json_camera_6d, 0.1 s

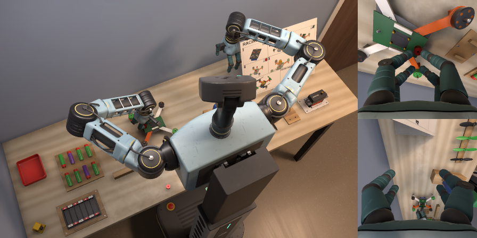R 210 -260 1525, -3 48 88, 44 80 -42, 85, tips 19 -51 131, 19 50 131, -19 51 131, -19 -50 131. L -168 13 1590, -17 38 91, -63 67 -39, 13, tips 19 14 132, 19 -15 132, -19 -12 131, -19 12 131. Base. Camera 1477, 3 -48 -88
{"right": {"position": [0.210, -0.260, 1.525], "rotation": [0.898, -0.370, 0.236, 0.438, 0.795, -0.419], "gripper": 0.085, "thumb": [0.019, -0.051, 0.131], "index": [0.019, 0.050, 0.131], "middle": [-0.019, 0.051, 0.131], "ring": [-0.019, -0.050, 0.131]}, "left": {"position": [-0.168, 0.013, 1.590], "rotation": [0.758, 0.640, -0.123, -0.629, 0.669, -0.395], "gripper": 0.013, "thumb": [0.019, 0.014, 0.132], "index": [0.019, -0.015, 0.132], "middle": [-0.019, -0.012, 0.131], "ring": [-0.019, 0.012, 0.131]}, "base": [0.000, 0.000, 0.000]}

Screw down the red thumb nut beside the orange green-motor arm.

{"right": {"position": [0.210, -0.260, 1.525], "rotation": [0.898, -0.370, 0.236, 0.438, 0.795, -0.420], "gripper": 0.085, "thumb": [0.019, -0.051, 0.131], "index": [0.019, 0.051, 0.131], "middle": [-0.019, 0.050, 0.131], "ring": [-0.019, -0.051, 0.131]}, "left": {"position": [-0.169, 0.012, 1.588], "rotation": [0.764, 0.634, -0.119, -0.622, 0.675, -0.397], "gripper": 0.019, "thumb": [0.019, 0.019, 0.131], "index": [0.019, -0.016, 0.131], "middle": [-0.019, -0.016, 0.131], "ring": [-0.019, 0.016, 0.131]}, "base": [0.000, 0.000, 0.000]}
